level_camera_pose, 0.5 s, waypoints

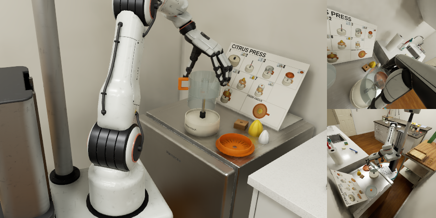R 178 473 1261, -1 100 -1, 96 1 -29, 136, tips 21 -13 176, 30 146 178, 6 142 178, -17 138 172, -38 133 152. Base. Camera 706, 1 44 90, 100 -2 0
R544618565499600499596501471136t500500500i500500500m500500500r500500500l500500500 B500500500

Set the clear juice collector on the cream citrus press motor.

R545633565499600500596501470121t500521505i500491503m500491500l499505498
